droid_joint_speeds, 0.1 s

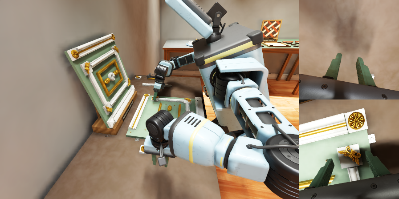R joints 82 34 -72 123 53 -101 80, 424 -117 53, 22 0 -97, 0 -100 0, 72. L joints 110 101 -94 132 -96 82 -60, 300 453 97, 0 0 -100, 100 -1 0, 34. Torso joints 419. Base. Camera 244 796 623, 20 -81 -54, -98 -21 -5

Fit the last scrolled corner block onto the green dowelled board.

[0.09, 0.20, 0.18, 0.05, 0.16, -0.02, -0.13, 0.34, 0.00, 0.00, 0.00, 0.01, 0.00, 0.00, 0.01, 0.69, 0.000, 0.000, 0.000, 0.00]
